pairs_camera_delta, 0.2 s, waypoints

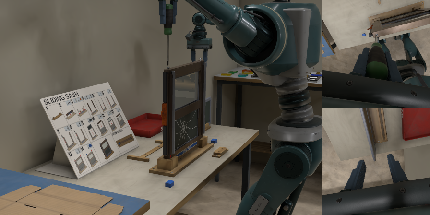R 179 -202 2074, 2 98 22, -90 -8 43, 44. L 22 -290 1476, 0 98 21, 82 -12 57, 29. Base. Camera 558, 0 -98 -21

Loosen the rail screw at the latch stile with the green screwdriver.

R: position x=+0 y=+0 z=+0 | L: position x=+1 y=+0 z=+1 rotation rx=-0.1 ry=+29.8 rz=+6.5 grip=-29 | base forward=+0 left=+0 turn_left=+0.0
